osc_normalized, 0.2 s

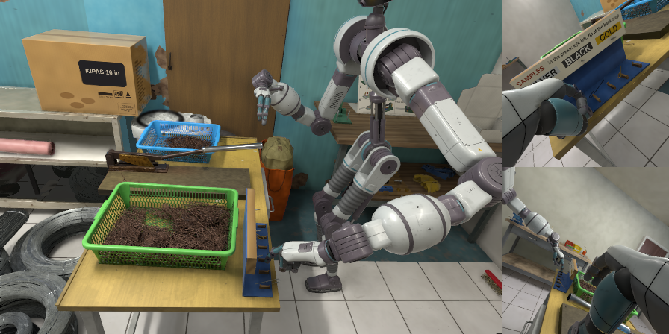R 462 -29 246, 2 57 -82, 16 81 57, 86, tips 22 4 153, 30 111 155, 6 111 155. L 418 671 41, 6 -10 -99, -95 30 -9, 0, tips 45 -96 117, 40 -136 149, 7 -50 80. Base. Camera 634 1310 816, -8 -85 -53, -100 5 8

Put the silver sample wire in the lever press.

[0.000, 0.000, 0.000, 0.000, 0.000, 0.000, -0.46, 0.000, 0.000, 0.000, 0.000, 0.000, 0.000, 0.000, 0.000, 0.000, 0.020, -0.021, -0.004, 0.000, 0.000, 0.000, 1.00, 0.000, 0.000, 0.000, 0.000, 0.000, 0.000, 0.000, 0.000, 0.000, 0.000, 0.000, 0.000]
